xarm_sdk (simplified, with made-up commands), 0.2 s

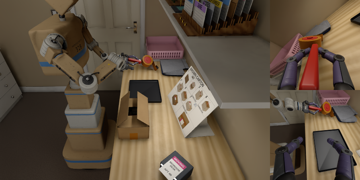R 410 -48 243, 14 78 -61, 98 -17 0, 71, tips 0 -44 146, 0 44 146. L 496 325 112, 96 13 -26, -5 -81 -59, 15, tips 0 15 145, 0 -17 146. Base. Camera 490 -1165 872, -1 80 -60, 100 0 -2
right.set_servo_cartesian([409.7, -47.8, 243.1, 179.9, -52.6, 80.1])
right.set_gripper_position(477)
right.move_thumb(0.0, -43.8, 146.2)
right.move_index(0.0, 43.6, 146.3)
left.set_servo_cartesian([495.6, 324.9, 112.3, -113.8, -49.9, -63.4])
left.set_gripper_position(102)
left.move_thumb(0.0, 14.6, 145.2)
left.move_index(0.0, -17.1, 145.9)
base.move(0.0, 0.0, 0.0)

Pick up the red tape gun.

right.set_gripper_position(476)
right.move_thumb(0.0, -42.9, 146.1)
right.move_index(0.0, 43.5, 146.3)
left.set_servo_cartesian([503.7, 328.6, 132.2, -112.5, -38.4, -71.3])
left.set_gripper_position(4)
left.move_thumb(0.0, -11.5, 131.0)
left.move_index(0.0, 19.6, 124.4)
base.move(-0.1, 0.3, 0.0)
